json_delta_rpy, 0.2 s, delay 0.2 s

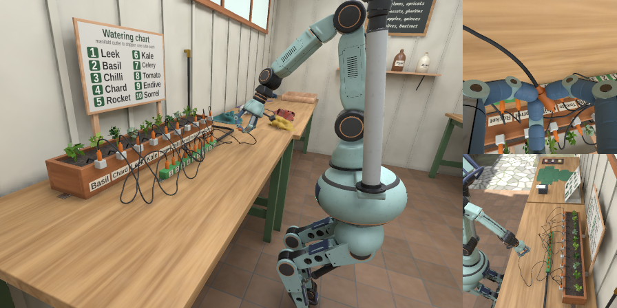R 393 48 124, 34 26 -90, 39 84 39, 8, tips 0 -11 130, 12 8 132, -10 0 131. Base. Camera 59 1074 418, 32 -88 -35, -93 -36 6

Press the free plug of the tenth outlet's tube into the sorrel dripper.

{"arm": {"position": {"x": 12.2, "y": -1.2, "z": 15.7}, "rotation": {"roll": 9.8, "pitch": 3.4, "yaw": -13.2}, "grip": 0.00}}
